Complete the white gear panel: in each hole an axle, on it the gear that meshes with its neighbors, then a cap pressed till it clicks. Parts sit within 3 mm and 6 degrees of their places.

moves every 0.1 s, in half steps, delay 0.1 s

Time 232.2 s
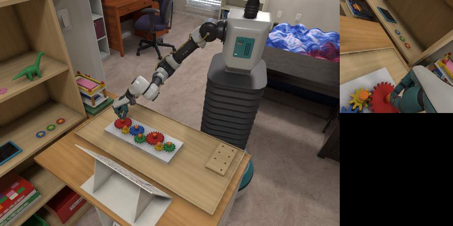C541 R439704477499600499400499504000t514539624i517550625m506543569r490541561l479540555e495673549

R518470460r500501499
R534476428t501509497i501492497m500500499
R541494421t501510497i501491497m500500498r500501498l500501499
R530504442t502512496i502490496m500500497l500501498
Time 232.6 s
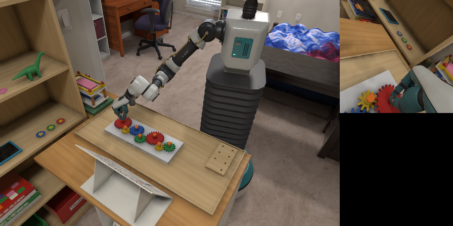C541 R442701468501600500400501504000t515539624i517549625m506544567r490542560l478540554e502679534

R514514472t502512496i502489496r499501497
R505522493t501509498i501494498
R502526502m500500501r499500500l501500500
R502528502t501505499i500499500m500500502r500499502l501500501
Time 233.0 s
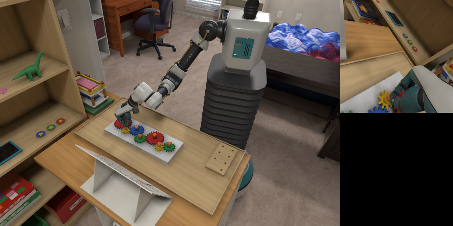C541 R445704462500600500400500504000t514539624i517548625m506544565r490543557l478541552e506680529

R504532503t501506499m500499504r500499504l501499503
R504526503t502508498i501495499m500499504
R502500502t502510497i502490496m500500501r500500501
R508476503503498496500t502509497i502490496
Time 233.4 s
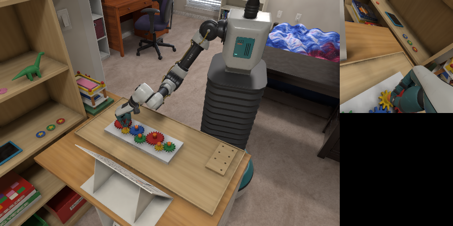C541 R445704462499600499400499504000t514540625i517551625m506543568r490542561l479540555e506681529

R538470503500488498500l500500499
R572476506500478500500i501492497m500500499r500500499
R580494509500474500500t502510497i501491497m500500498r500500498
R557504508500474500500t502511496i501490496m500500498l500501498
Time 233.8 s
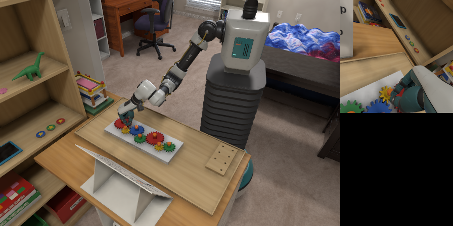C541 R451701462501600500400501497000t514540624i518550625m506544568r490542560l478540554e507682532

R530514504500482500500t502512496i501488496m500500497r500501498
R510524501t502512496r500501498l500501498
R502528498m500501498r500501498
R502528498t502505499i501493498m500501498r500501498l500501498
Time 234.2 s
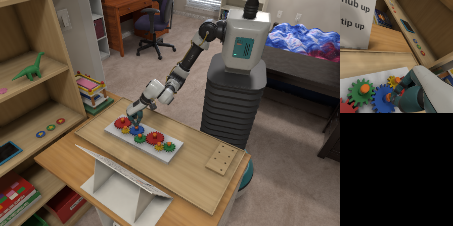C541 R459704463500600500401500484000t514541624i517550625m506544565r490542558l478541553e511685537

R502532500t502508498i501491497m500500501r500500501l501500500
R502526502i502491497l501499501
R502500500t503509497m500499503r500499502l501499502
R503474494502498498500t503510497i502489496
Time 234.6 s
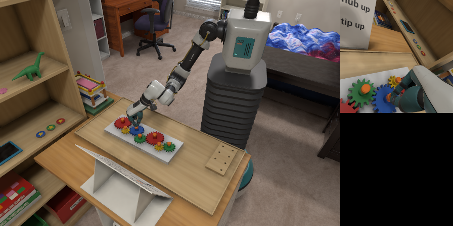C541 R459704463499600499401499484000t513540625i517550625m506544565r490542558l478541552e511685537

R518470460500490500500t502511496i501488495m500501500
R534478426500480500500t502505499i500498499m500500501r500499501l500500501
R541496421500472500500t502507498i501496499m500500503r500499503l500499503
R528504441500472502500t503514496i502489496m500499501r500500501l500500501
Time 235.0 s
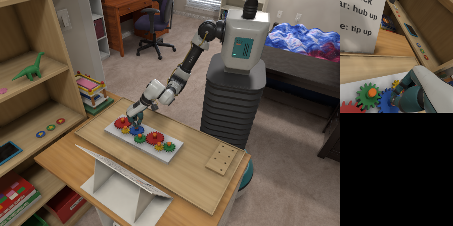C541 R461701456501600500403501477000t513540625i517550625m506545566r490542559l478541553e515686529

R512514473m500500498r500501498l500501499
R503522494500494500500t503512496l501501498
R502528502t502506498i500495498
R504528503t502506498i501494498m500500501r500500501
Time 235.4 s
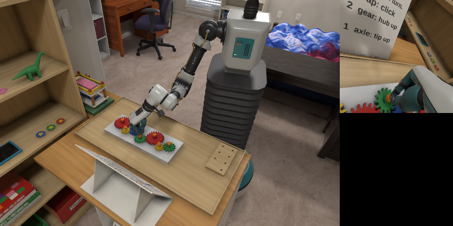C541 R464704448500600500406500465000t513541625i517550625m506544566r490542559l478541553e519687524

R504530503t503510497i502491497m500500502l500499501
R502524502t503510497
R502500502
R510474501503498496500
